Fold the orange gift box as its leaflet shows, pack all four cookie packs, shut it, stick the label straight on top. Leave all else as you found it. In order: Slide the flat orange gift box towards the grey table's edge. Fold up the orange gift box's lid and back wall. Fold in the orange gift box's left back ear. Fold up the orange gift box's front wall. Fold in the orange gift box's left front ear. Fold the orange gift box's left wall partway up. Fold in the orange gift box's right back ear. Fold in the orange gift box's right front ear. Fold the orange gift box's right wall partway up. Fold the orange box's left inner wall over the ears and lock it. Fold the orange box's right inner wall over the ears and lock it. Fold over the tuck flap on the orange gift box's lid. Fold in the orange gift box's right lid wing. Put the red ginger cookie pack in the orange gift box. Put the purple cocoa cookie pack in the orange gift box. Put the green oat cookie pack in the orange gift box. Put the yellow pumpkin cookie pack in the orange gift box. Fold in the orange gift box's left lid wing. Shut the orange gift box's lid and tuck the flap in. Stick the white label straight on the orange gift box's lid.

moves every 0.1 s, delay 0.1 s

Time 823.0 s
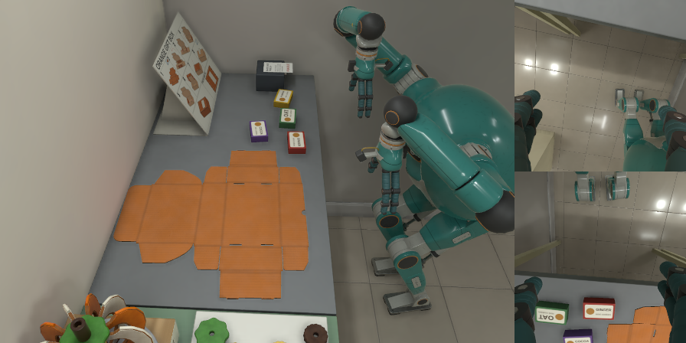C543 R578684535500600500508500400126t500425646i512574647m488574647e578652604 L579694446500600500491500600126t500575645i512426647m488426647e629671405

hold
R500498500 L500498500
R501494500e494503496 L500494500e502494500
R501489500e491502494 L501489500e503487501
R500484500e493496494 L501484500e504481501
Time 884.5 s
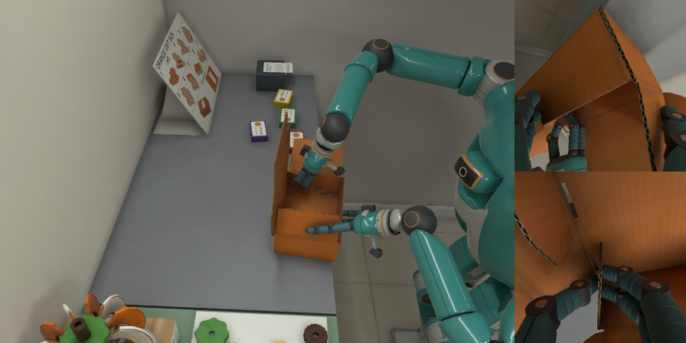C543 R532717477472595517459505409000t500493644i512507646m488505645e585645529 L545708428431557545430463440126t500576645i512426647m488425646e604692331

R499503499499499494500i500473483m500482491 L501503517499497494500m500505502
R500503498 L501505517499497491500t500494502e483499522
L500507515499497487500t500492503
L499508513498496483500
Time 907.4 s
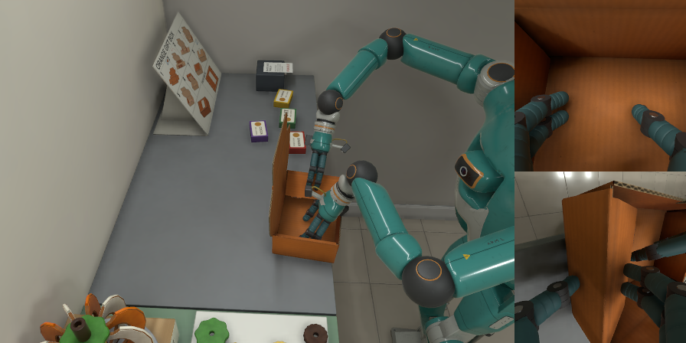C543 R541717476480579442491440421046t500469645i512533647m488530647e604650558 L531724436450586502518508598070t500544645i512457647m488457646e578673363

R499504499501500499500
R499505498505501498500
R500505498510501498500 Lm500508502
R500505498512501497500 Lt500502501
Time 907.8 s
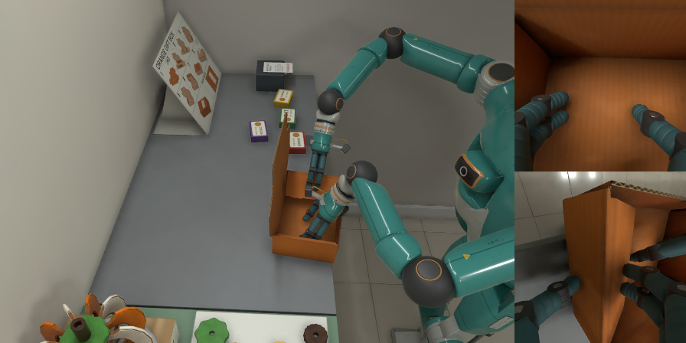C543 R541717476480582447490444418044t500469645i512531646m488529646e603649557 L531724436450586502518508598070t500544645i512457647m488457646e578673363

R501506498513501497500
R501506498514501497500i500498500
R500507498514501496500e486487480 Lm500508501
R499508498514502496500t500505499i500496500m500497500
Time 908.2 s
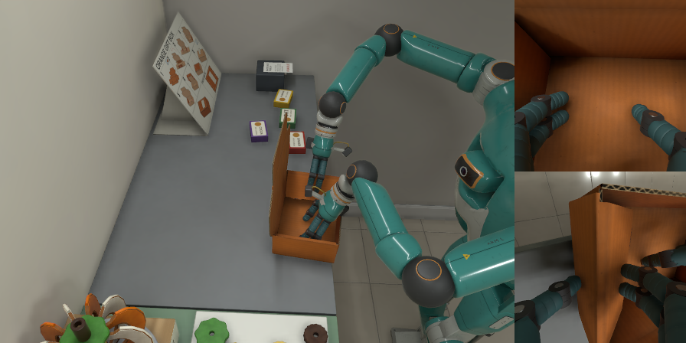C543 R541718475482591463487461409041t500471645i512530646m488528646e598644552 L531723436450586502518508598070t500544646i512457647m488457647e578673363

R499508498514502497500
R499509498515501497500m500497500 Lt500501500
R498510497515501496500t500505500i500497500m500497500
R498510497514502496500
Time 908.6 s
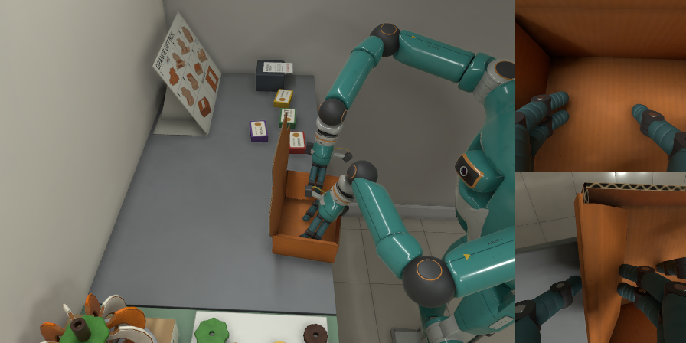C543 R541720475486598483484481403037t500472644i512528646m488526646e592639542 L531723436450586502518508598070t500544646i512457647m488457647e578673363

R498509498513502497500t500507499i500496500m500496500
R499508499508501498500t500509498i500496500m500496500
Rt500510497i500495499m500495499
Rt500511497i500495499m500495499
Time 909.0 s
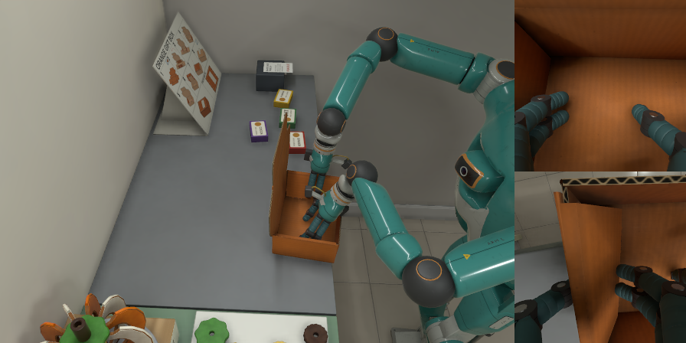C543 R541722475489599498481496402033t500474644i512525646m488523646e588638533 L531723436450586502518508598070t500544646i512457647m488457647e578673363

Ri500495499m500495499
Rt500511497i500495499m500494499
Rt500510498m500496500 Lm500509500
Rt500513497i500495499m500495499
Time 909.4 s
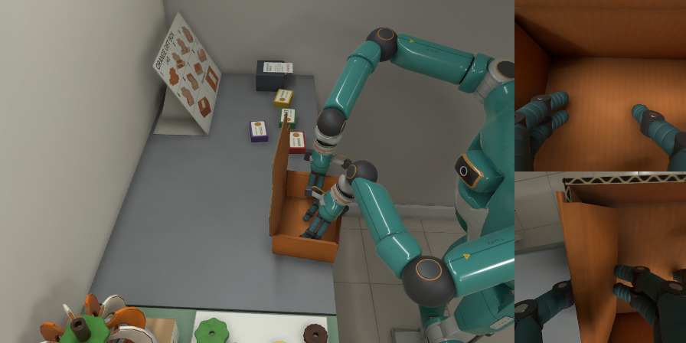C543 R541722475489599498481496402029t500476644i512522646m488521646e588638533 L531723436450586502518508598070t500544645i512457647m488457647e578673363

R499503500497500500500t500513496m500494498
R499503501495499500500t500514496i500495499
R499502501495499500500t500516495i500493498m500492498 Lm500509501
R499502501495499501500t500515495i500492498m500491498
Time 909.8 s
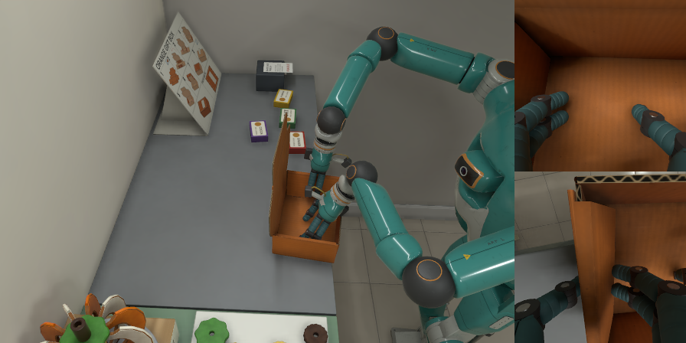C543 R541722476488599495482493402023t500479643i512520645m488519645e588639535 L531724436450586502518508598070t500544645i512457647m488457646e578673363

R499501501495499501500t500515495i500491498m500490498
R499501502495500500500t500515495m500489497
R499501502496500500500t500516494i500488496m500487496
R499501502496500500500t500517494i500487496m500486495
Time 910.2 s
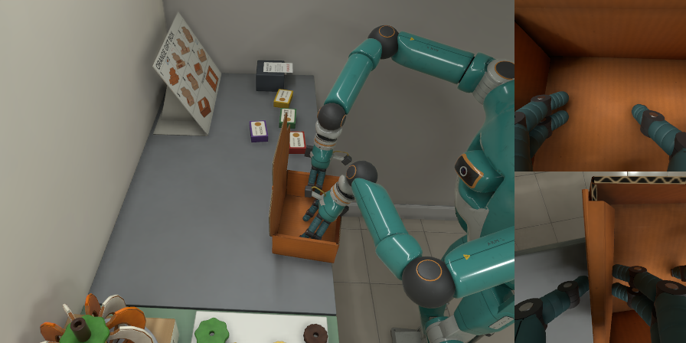C543 R541722477487598488482486403020t500482643i512519646m488518646e590639539 L531724436450586502518508598070t500544645i512457647m488457646e578673363

R499501502496499500500t500517493i500486495m500485494
R499501503497499500500t500518493i500485495m500484494
R499501503498500500500m500483494 Lm500509502
Rt500518492i500483494m500482493
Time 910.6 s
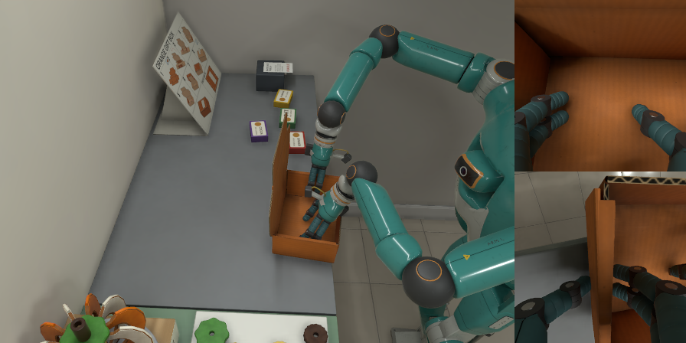C543 R542722477486598484484482403018t500484643i512520646m488518646e592640542 L531724436450586502518508598070t500544645i512457647m488457646e578673363

R499501501501500500500t500518492i500482493m500480493
R499502500505501499500t500519491i500482493m500480492 Lm500509502
R499502500509501498500e491493483
R499503499512501497500t500521490i500483494m500482493 Lt500500501
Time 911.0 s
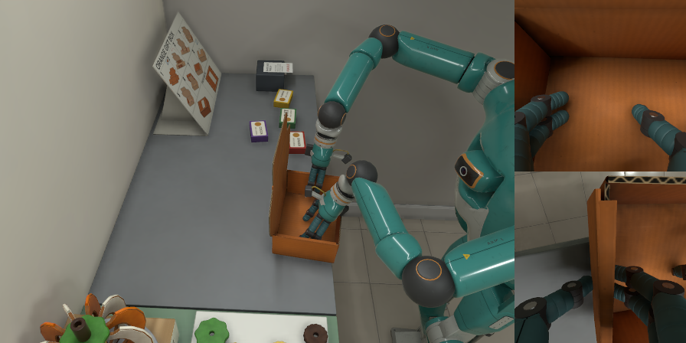C543 R542722478487598488482486403012t500486643i512515645m488514646e592640541 L531723436450586502518508598070t500544646i512457647m488457647e578673363

R498504498514502497500
R498504498513502497500t500522488m500483493 Lm500509501
Rt500524488i500486495 Lt500501500
Rt500524487m500486495 Lt500501500
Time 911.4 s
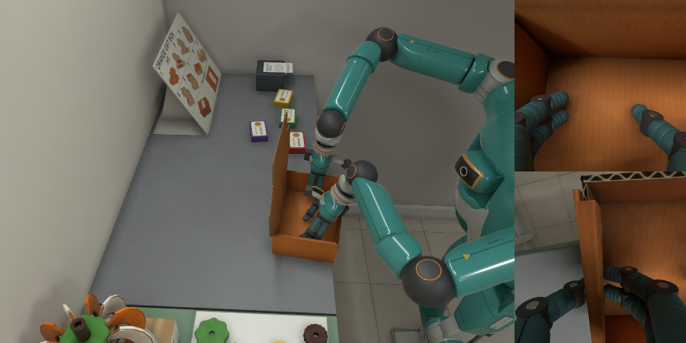C543 R542722478491599507480505402004t500488642i512509643m488508644e587637531 L531723436450586502518508598070t500544646i512457647m488457647e578673363

R499502499
Rt500525486i500487495m500485494
Rt500523487
R498502499498499500500t500511495i500494498m500493497
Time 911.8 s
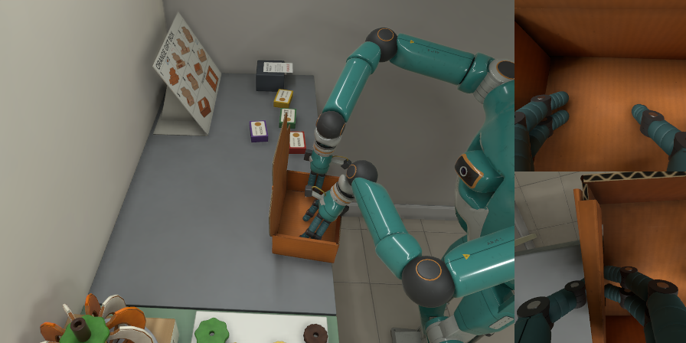C543 R542722478491599507480505402003t500489642i512510644m488509644e587637531 L531723436450586502518508598070t500544646i512457647m488457647e578673363

R497501500495499501500t500499500i500501500m500501500
Rt500498500i500502500m500502500 Lm500509501
R497501500498500500500t500497500i500503500m500503500 Lm500509500
Rt500497500i500504500m500504500 Lt500500499
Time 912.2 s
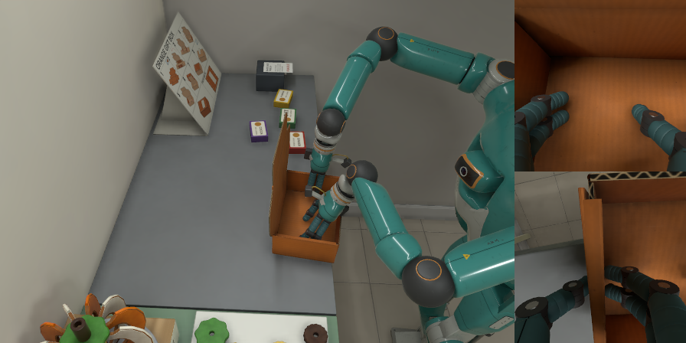C543 R541722478489599502481500402008t500486643i512511644m488511645e588638533 L531723436450586502518508598070t500544646i512457647m488457647e578673363

Rt500497500
hold
Ri500503500m500504500 L500515500t500499500
Rt500497501i500504501m500505501 Lt500499501
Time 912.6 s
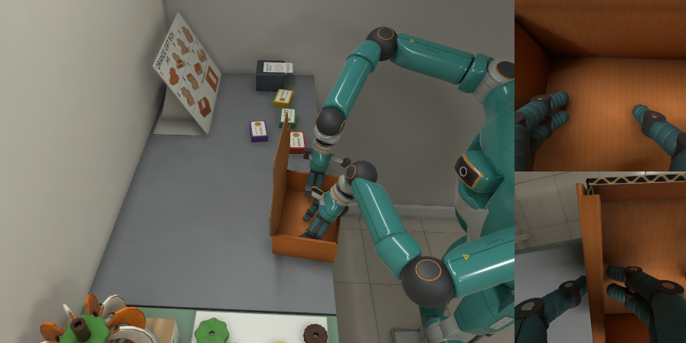C543 R541722478490599502481500402015t500483643i512515644m488514645e588638533 L531724436450586502518509598071t500545645i512457647m488457646e578673363

R499503501t500496502i500505502m500506502
Rt500496502i500505502
Rm500503501 Lt500499501
R499501500t500498501
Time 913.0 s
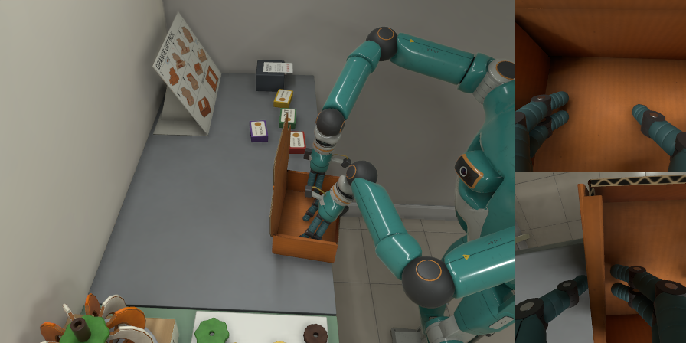C543 R541723478490599502481500402024t500479645i512520646m488520646e588638533 L531724436450586502518508598070t500545645i512457647m488457646e578673363

Lm500509502
Rm500501500 Lt500499501
Ri500501500
R498496500
R498481500 Lt500499500
R498467500 Lm500510501
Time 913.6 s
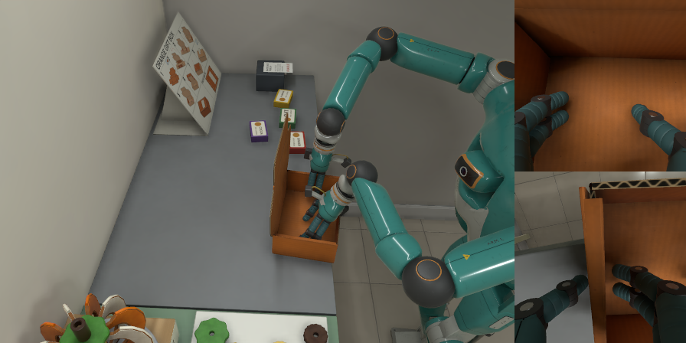C543 R541722478490599502481500402026t500478646i512521646m488521646e588638533 L531723436450586502518508598070t500544646i512457647m488456647e578673363

R498461501499500500500e507478504
R498465500494501501500e510481510
R496477498480503504500
R495489496467506507500
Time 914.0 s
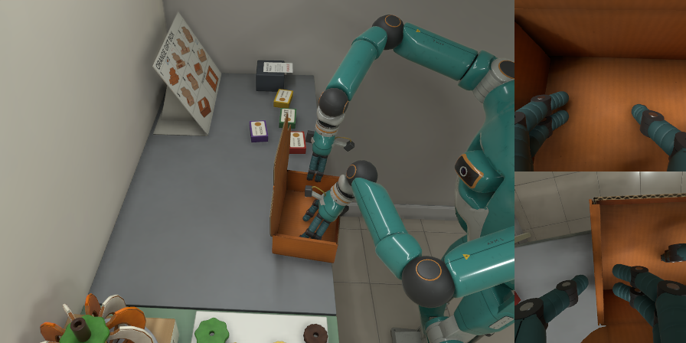C543 R541706478488599498480496402026t500478646i512521646m488521646e591629536 L531723436450586502518508598070t500544646i512457647m488457647e578673363

R494495496460508510500
R494497494459508510500e533529547
R494499494463507509500e529531537
R494503496470505508500e522531525
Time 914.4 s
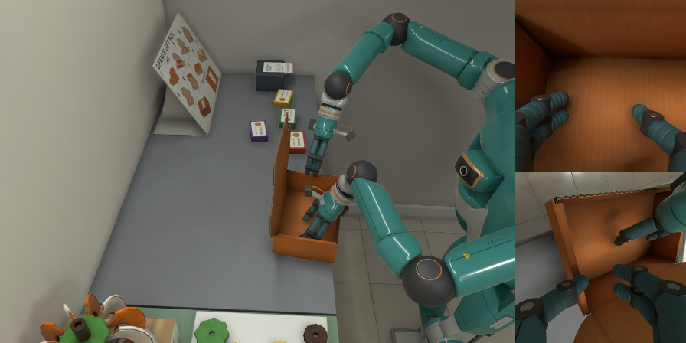C543 R539702474473583451475444421027t500478646i512522646m488522646e604638557 L531723436450586502518508598070t500544645i512457647m488457647e578673363

R496510499483503505500
R497513500 Lm500510501
R499515499
R498513500
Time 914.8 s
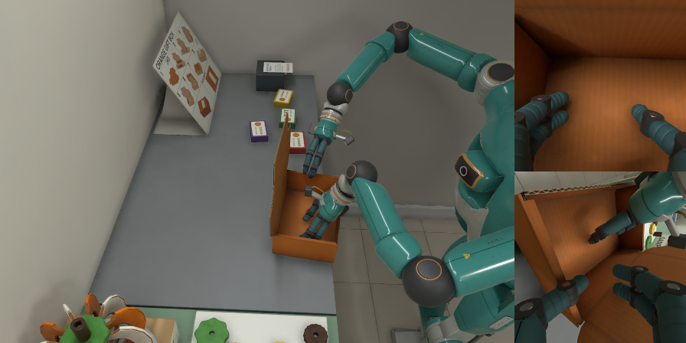C543 R538704473464563431477423441026t500479645i512522646m488522646e610648563 L531723436450586502518508598070t500544645i512457647m488457647e578673363

R498515500t500496501
R498516500t500492502
Rt500489503
Rt500486504
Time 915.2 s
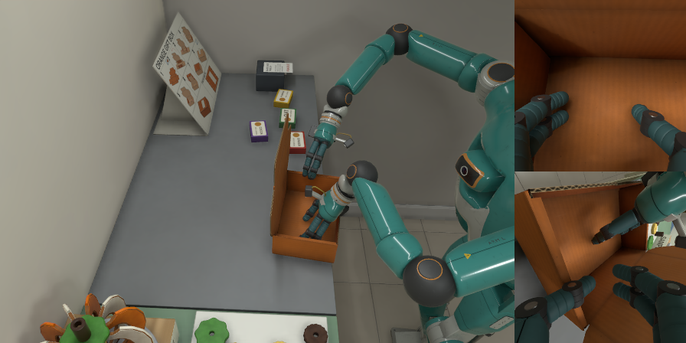C543 R538706473463563432478423441018t500487642i512522646m488522646e610649563 L531723436450586502518508598070t500544645i512457647m488457647e578673363

Rt500483505
Rt500481505 Lm500511501
R499508499t500474505i500505500m500505500
R499496499t500469504i500506500m500506500
R500484503498501497500t500468503i500506500m500506500
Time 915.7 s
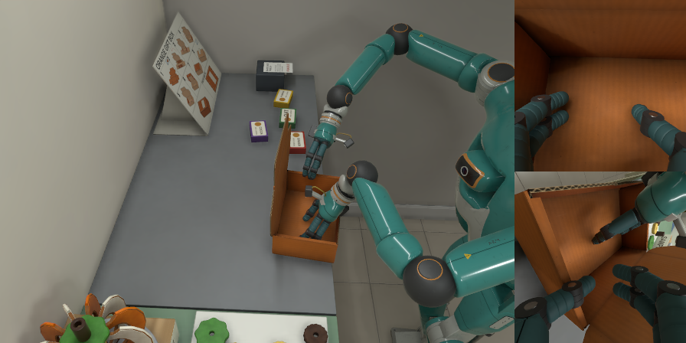C543 R538705473463564432477423440021t500484643i512522646m488522647e609648563 L531723436449586502518508598070t500544645i512457647m488457647e578673363

R502475514491504493500t500474501 L500514499
R504470526484508488500t500483500
R504469536477511483500t500501500e532504522
R502469539473513479500t500514500e532508520
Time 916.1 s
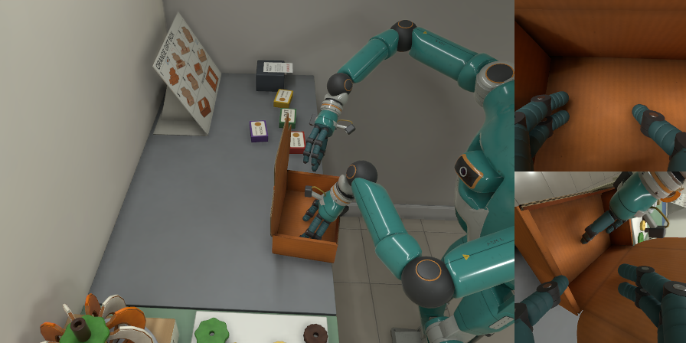C543 R539695478465558427466419452057t500453646i512528646m488528647e615648568 L531723436450587502518508598070t500545645i512457647m488457647e578673363

R496468533472513479500t500517499e524517514
R487467524472513480500t500513499e513522507 Lm500510501
R473467511474512480500t500507499e496526497 Lt500498501
R463469499477511482500e481527488
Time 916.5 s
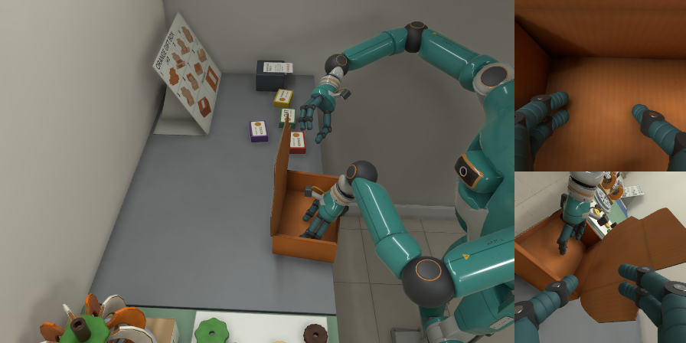C543 R538680491463537415437423494043t500468646i512528646m488528647e626653574 L531723436450586502518508598070t500545645i512457647m488457647e578673363

R461476488481509486500e475527483
R465487478486507490500e473528479 Lt500498500
R473499462e472525476
R482506455500501504500e475516477
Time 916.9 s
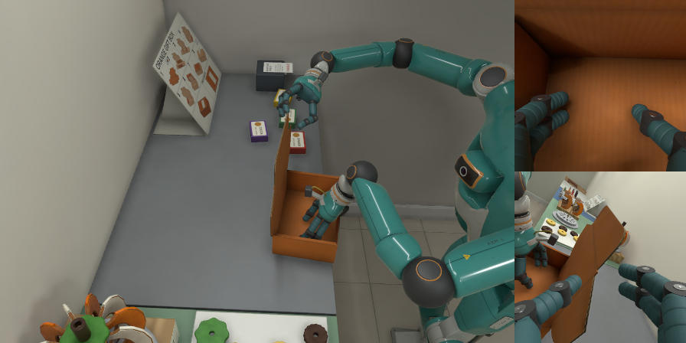C543 R523669487457520412423441524041t500470645i512528646m488528647e616665567 L531723436450586502518508598070t500544646i512457647m488457647e578673363

R490505466507497516500e484510484
R497499483512495526500
R501499493515494530500
R504498495516494533500
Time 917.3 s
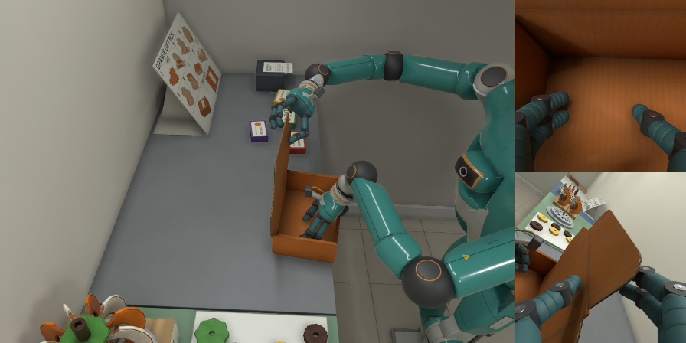C543 R519669473456518412437424516040t500471645i512528646m488528647e608670560 L531723436450586502518508598070t500544646i512457647m488457647e578673363

R506499496517493534500
R506499495517493534500e503507500 Lt500498500
R506501495517493534500e503507500
R506502496517493535500e503509500
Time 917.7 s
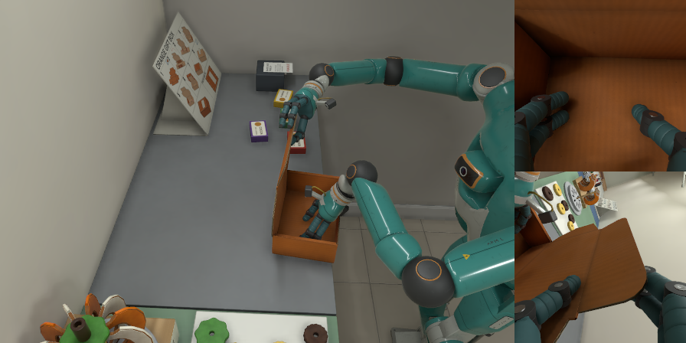C543 R522668471456519412480403489042t500469646i512529646m488528647e609674559 L531723436450586502518508598070t500544646i512457647m488457647e578673363

R506503496517493535500t500505499i500497500m500497500e503511499 Lm500510500
R505504497517493535500t500509498i500494499m500494499e503511498
R505504497517493536500t500512497i500492498m500492498e504512497
R505506497517493536500t500507499i500495499m500495499e504513497
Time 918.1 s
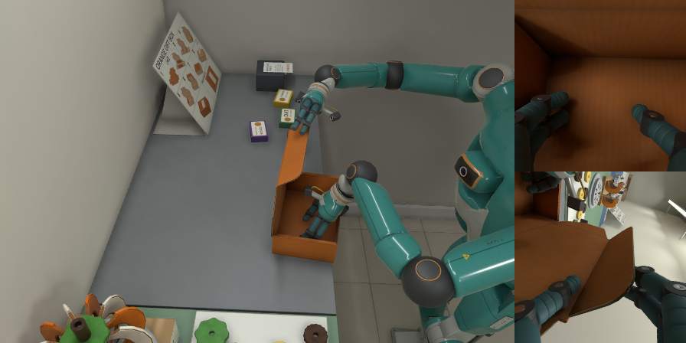C543 R525669470457519412531411466038t500472645i512527646m488526646e611678559 L531723436450586502518508598070t500544646i512457647m488457646e578673363

R505509499517492535500e504514497 Lt500497500
R504510501517492535500t500500501i500500501m500501500e504515497 L501514500
R503511502518492535500t500499500i500501500e505516496 Lm500509501
R502511503516493532500t500499500i500501500m500502501e505514496
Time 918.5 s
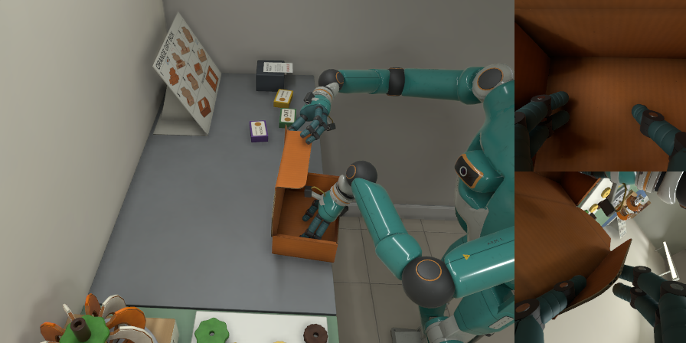C543 R528672469456518412572448453030t500475645i512524646m488521645e613684558 L531724436450586502518508598070t500544645i512457647m488457646e578673363

R500506503509495519500m500502501
Rt500501499i500500501m500502501
R498501501502499501500t500499500i500500501m500504500
Ri500501500m500503500
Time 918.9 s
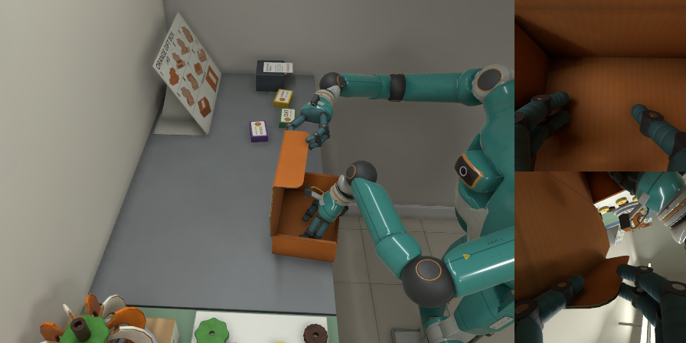C543 R529674470457518412586478453034t500474645i512526646m488524646e615688557 L531724436450586502518508598069t500544645i512457647m488457646e578673363

Lt500498500
Lm500508502
R499502502i500501500 L500514500501501495500
R501501505t500497500i500502500m500503500 L499513500501500491500
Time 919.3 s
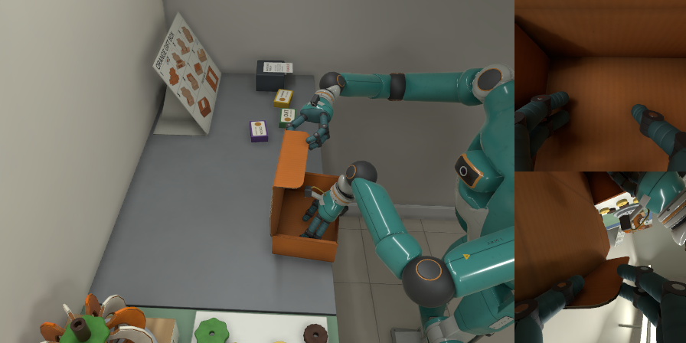C543 R529674470457519412586479453035t500473645i512527646m488525646e615687557 L531724436450586502518508598069t500544645i512457647m488457646e578673363

R507499514t500496500i500503500m500504500 L499513500501500487500
R515496527m500503500 L498512500501500486500t500499500
R521494535m500502500 L499512501501499486500
R522493536t500499500 L499512501501498487500
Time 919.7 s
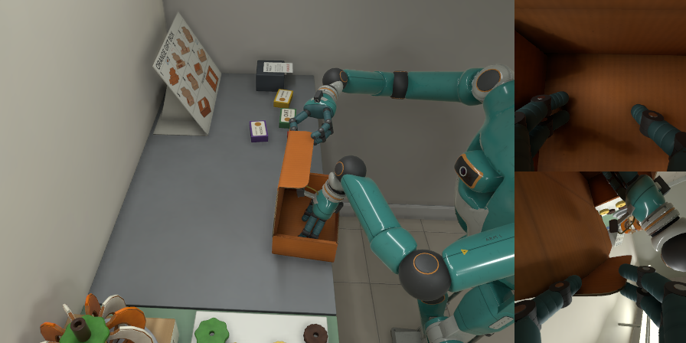C543 R533673476457519412586479453042t500470645i512529646m488529646e619687561 L530724436463593500519507598069t500543645i512457647m488458647e577671366

R516494527e522496515 L500511500502499490500m500508501
R507497512e510497507 L501511500
Re502499502
Lt500500501
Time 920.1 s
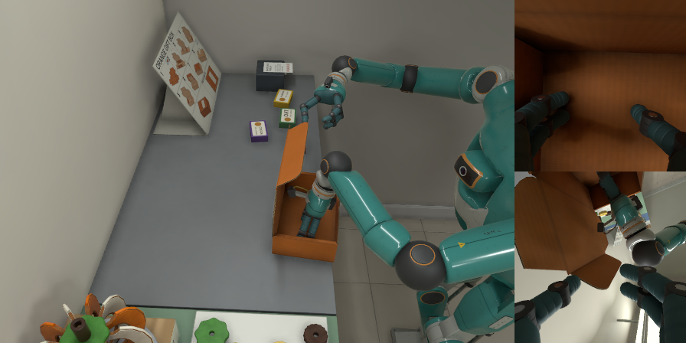C543 R540670487457519412586479453044t500469645i512530646m488530646e629686568 L530724437474597499518506598069t500543645i512457647m488457647e576670370

Lt500501501
hold
L502511500502499498500t500501500
Lm500507501
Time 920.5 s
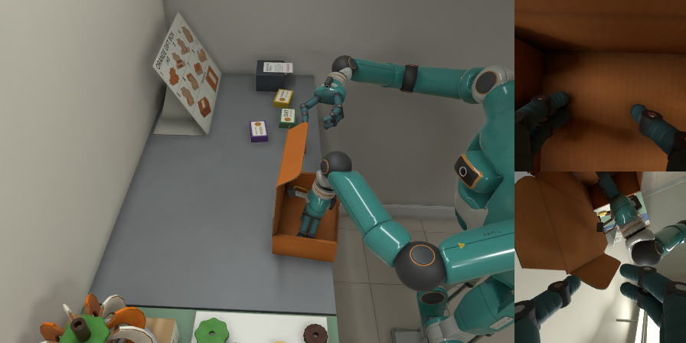C543 R540670487457519412586479453044t500469645i512530646m488530646e628685568 L530724436474597499518505598069t500543646i512457647m488457647e576670369

R498501500 Lt500501500
hold
Lt500502500
hold
R499501502499501498500t500504500i500496500m500496500 L502512501
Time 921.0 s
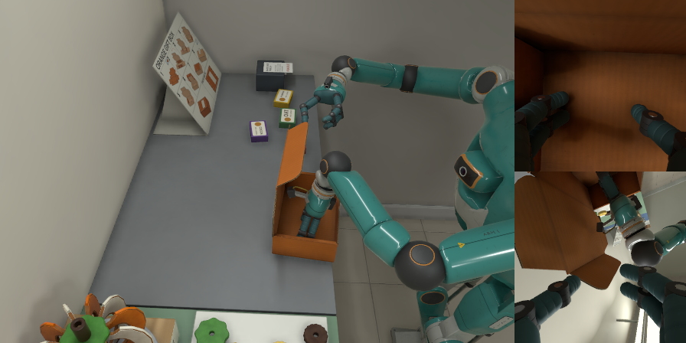C543 R540670487457519412586479453044t500469645i512530646m488530646e628686568 L530724436474597499518506598069t500543646i512457647m488458647e576670370

R498504509495507485500t500505500i500495500 L502514501
R497507516490514471500m500495500 L502516500
R496509520488518464500t500505500i500495500m500496500e515467519 L502517500
R495509521488518463500t500505500i500496500m500496500e512462517 Lm500506501
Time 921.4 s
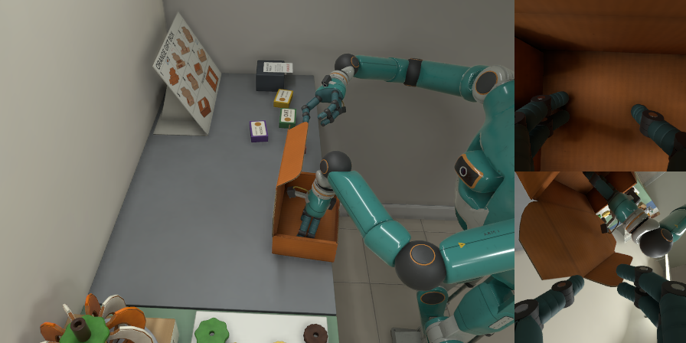C543 R540672491451524416569452446035t500474645i512525646m488526646e631681571 L530724436474597499518506598069t500543645i512457647m488457647e576670370

R494507521488518463500i500496500m500496500e508463513 Lt500502500
R494508520488518463500t500505500i500496500m500496500e505466509
R494508520488517464500t500505500i500496500m500496500e502468506 Lm500506501
R493508519488517465500i500496500m500496500 Lt500503501
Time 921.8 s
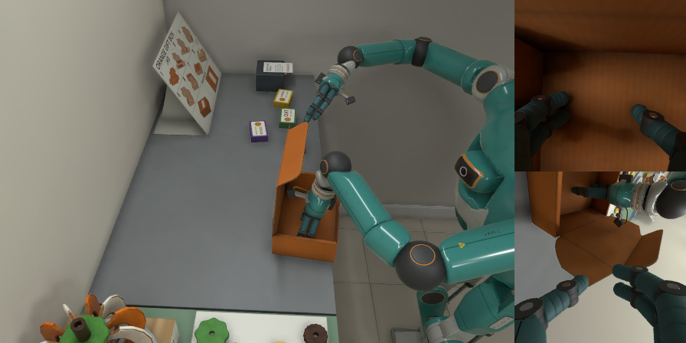C543 R538676501446538425516417446025t500479645i512521646m488522646e635666577 L530724436474597499518506598069t500543645i512457647m488457646e576670370

R487514516489516470500t500505500i500496500m500496500
R479520511492513477500t500504500i500496500m500496500
R468529504496510487500t500504500i500496500m500496500
R460532499499507496500t500504500i500496500m500496500
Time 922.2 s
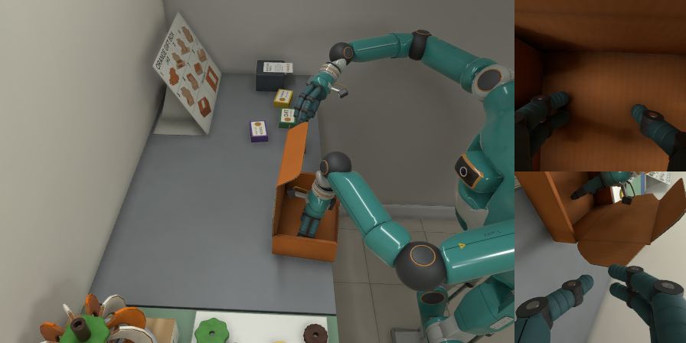C543 R532683507447549431472413460015t500485645i512516646m488517646e632660576 L530724436474597500518505598069t500543645i512457647m488457646e576670369

R457523495500504499500t500504500i500496500m500496500 Lt500504501
R459510492500502500500t500504500i500496500m500496500
R472503483t500504500i500496500m500496500e475503483
R488502475t500504500i500495500m500496500 Lm500505502
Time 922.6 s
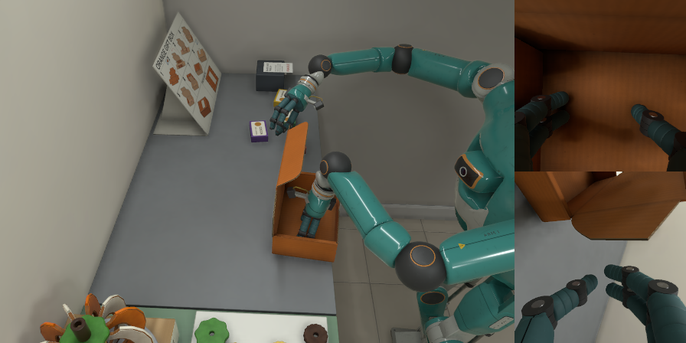C543 R515691504445549433468413462006t500489645i512512646m488513646e618668568 L530724436474597500518505598069t500544646i512457647m488457646e576670369

R502500476t500504500i500495500m500496500 Lt500504500
R512501481t500504500i500495500m500496500
R518501489i500495500m500496500
R523502495m500495500
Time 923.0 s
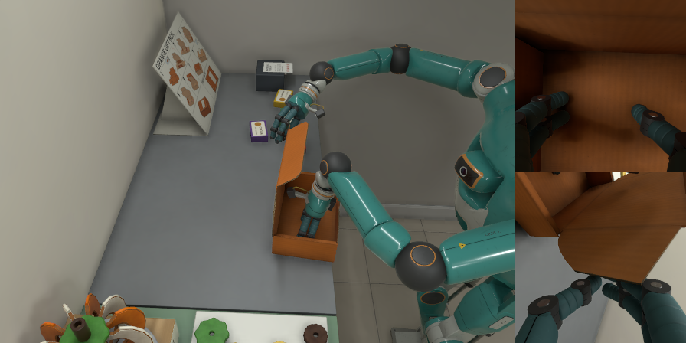C543 R517691495444549433468413462000t500494645i512507647m488509646e615667566 L530724436474597500518505598069t500544645i512457647m488457646e576670369

R524502496t500502499i500498499m500498499
R524501495t500512494i500490495m500491496
R522501493t500523486i500482490m500484491
R521501491t500525484i500480489m500481490 Lm500505503
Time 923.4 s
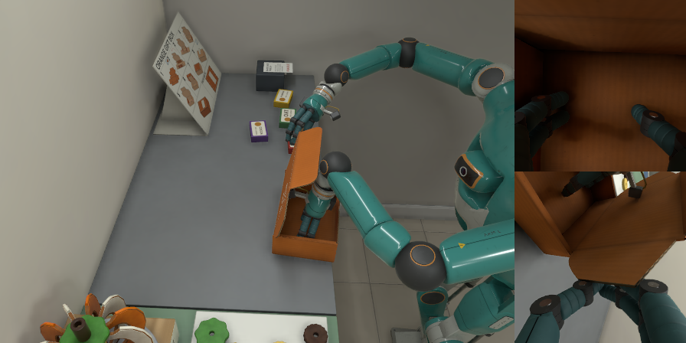C543 R528691493444549434468413462000t500497644i512504646m488505645e622664571 L530724436474597500518505598069t500544645i512457647m488457646e576670369

R520500488t500525483i500478488m500480489e508489505 Lt500504501
R517501484t500524483i500478487m500480489 Lm500504503
R509501480
R502502476t500522484i500480488 Lm500504502
